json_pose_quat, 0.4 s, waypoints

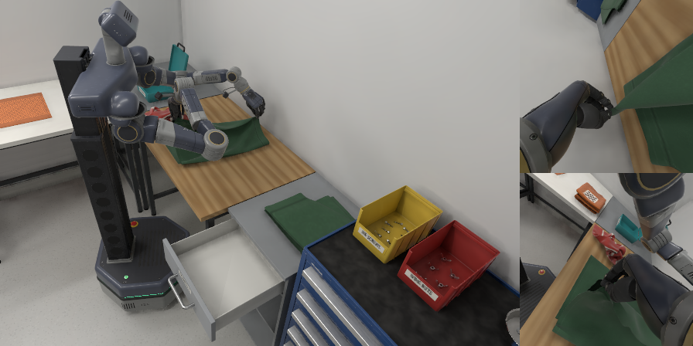R 217 123 1002, 0 -1 -100, -36 93 -1, 0, tips 10 54 118, 18 54 124, 1 62 127, -13 52 122, -27 54 109. L 623 263 931, 30 23 -93, -61 79 0, 0, tips 15 -48 122, 23 -58 127, 4 -51 124, -12 -49 122, -28 -51 109. Base. Camera 309 -1314 1857, 17 75 -63, 98 -16 8
{"right": {"position": [0.217, 0.123, 1.002], "rotation": [0.000, -0.182, 0.983, -0.003], "gripper": 0.000, "thumb": [0.010, 0.054, 0.118], "index": [0.018, 0.054, 0.124], "middle": [0.001, 0.062, 0.127], "ring": [-0.013, 0.052, 0.122], "little": [-0.027, 0.054, 0.109]}, "left": {"position": [0.623, 0.263, 0.931], "rotation": [0.180, -0.316, 0.930, 0.061], "gripper": 0.000, "thumb": [0.015, -0.048, 0.122], "index": [0.023, -0.058, 0.127], "middle": [0.004, -0.051, 0.124], "ring": [-0.012, -0.049, 0.122], "little": [-0.028, -0.051, 0.109]}, "base": [0.000, 0.000, 0.000]}

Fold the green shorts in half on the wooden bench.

{"right": {"position": [0.199, 0.163, 0.972], "rotation": [-0.001, -0.161, 0.987, 0.000], "thumb": [0.020, 0.076, 0.104], "index": [0.020, 0.036, 0.116], "middle": [0.005, 0.047, 0.120], "ring": [-0.013, 0.053, 0.122], "little": [-0.028, 0.055, 0.109]}, "left": {"position": [0.612, 0.288, 0.913], "rotation": [0.182, -0.335, 0.922, 0.066], "thumb": [0.017, -0.060, 0.117], "index": [0.020, -0.043, 0.121], "middle": [0.004, -0.051, 0.123]}}
